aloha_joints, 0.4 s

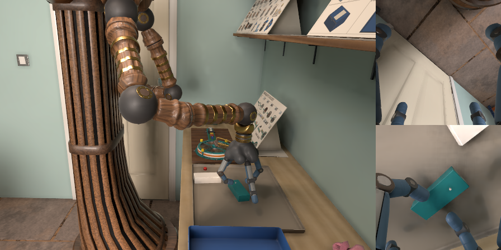R joints 78 57 -110 106 53 -83 23, 542 -381 49, 0 0 -100, 97 23 0, 47, tips 0 -33 163, 144 0 159, 0 33 163, -140 0 163. L joints 15 27 131 118 -20 -100 -63, -117 518 1, 0 0 -100, 0 -100 0, 195, tips 0 110 179, 110 0 179, 0 -110 179, -110 0 179. Torso joints 509. Base. Camera 337 -1375 611, 0 95 -31, 100 1 2
[0.268, 0.467, 2.285, 2.062, -0.352, -1.737, -1.101, 1.00, 0.000, 0.110, 0.179, 0.110, 0.000, 0.179, 0.000, -0.110, 0.179, -0.110, 0.000, 0.179, 1.362, 0.999, -1.924, 1.847, 0.918, -1.441, 0.404, 0.24, 0.000, -0.033, 0.163, 0.144, 0.000, 0.159, 0.000, 0.033, 0.163, -0.140, 0.000, 0.163, 0.509, 0.000, 0.000, 0.000]

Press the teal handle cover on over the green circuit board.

[0.268, 0.467, 2.285, 2.062, -0.352, -1.737, -1.101, 1.00, 0.000, 0.110, 0.179, 0.110, 0.000, 0.179, 0.000, -0.110, 0.179, -0.110, 0.000, 0.179, 1.361, 0.982, -1.938, 1.818, 0.902, -1.419, 0.392, 0.24, 0.000, -0.033, 0.162, 0.146, 0.000, 0.157, 0.000, 0.033, 0.163, -0.146, 0.000, 0.157, 0.509, 0.000, 0.000, 0.000]
